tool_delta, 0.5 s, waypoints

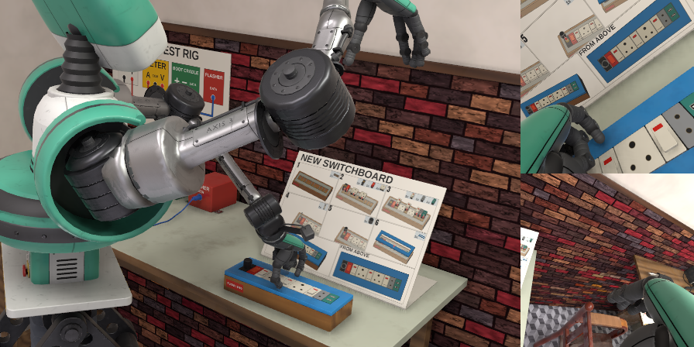R 207 137 1078, 0 100 0, 93 0 38, 96, tips 15 -12 123, 21 106 124, 4 106 125, -13 107 122, -28 104 102. L 108 687 1342, 0 100 -1, -57 0 -82, 41, tips 14 -8 117, 15 -85 118, 6 -44 74, -10 -40 66, -22 -39 59. Base. Camera 744, 2 31 95, 100 -6 0

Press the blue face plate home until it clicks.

R501503501500500500500 L499499501499499500499t500500501i500500500m500500499r500500500l500500499 B500500500
